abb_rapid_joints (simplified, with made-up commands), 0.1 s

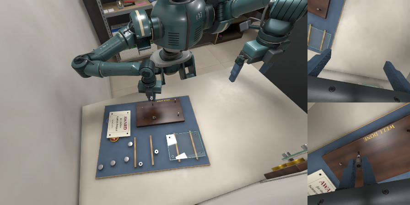R joints 68 70 -74 139 -99 92 -90, 299 -243 90, 0 0 -100, 38 93 0, 15. L joints 122 20 -102 78 -60 97 -124, 483 81 325, 0 0 -100, 0 100 0, 110. Torso joints 358. Base. Camera 756 -308 685, -58 9 -81, 26 96 -8
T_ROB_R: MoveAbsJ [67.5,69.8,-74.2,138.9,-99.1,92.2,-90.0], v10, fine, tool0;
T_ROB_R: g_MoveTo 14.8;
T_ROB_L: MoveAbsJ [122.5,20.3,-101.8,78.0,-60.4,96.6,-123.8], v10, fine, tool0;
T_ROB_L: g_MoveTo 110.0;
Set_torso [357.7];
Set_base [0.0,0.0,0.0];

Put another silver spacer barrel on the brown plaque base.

T_ROB_R: MoveAbsJ [66.1,69.7,-75.1,138.6,-101.1,91.0,-90.2], v80, fine, tool0;
T_ROB_R: g_MoveTo 0.3;
Set_base [-0.1,-0.1,0.0];
